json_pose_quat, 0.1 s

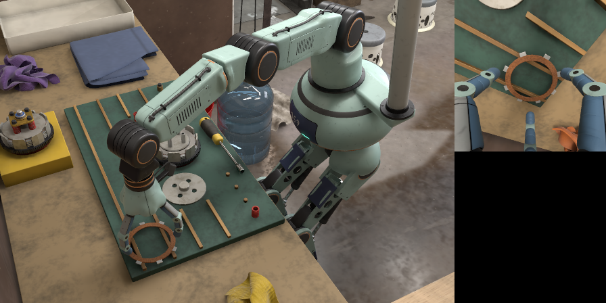R 626 276 68, 0 0 -100, 3 100 0, 111, tips 0 -63 147, 55 32 147, -55 32 147. Base. Camera 785 989 940, -33 -67 -67, -90 44 0
{"arm": {"position": [0.626, 0.276, 0.068], "rotation": [0.002, -0.013, -1.000, -0.002], "gripper": 0.111, "thumb": [0.000, -0.063, 0.147], "index": [0.055, 0.032, 0.147], "middle": [-0.055, 0.032, 0.147]}, "base": [0.000, 0.000, 0.000]}

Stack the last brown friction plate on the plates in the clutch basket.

{"arm": {"position": [0.626, 0.275, 0.049], "rotation": [0.002, -0.011, -1.000, -0.001]}}
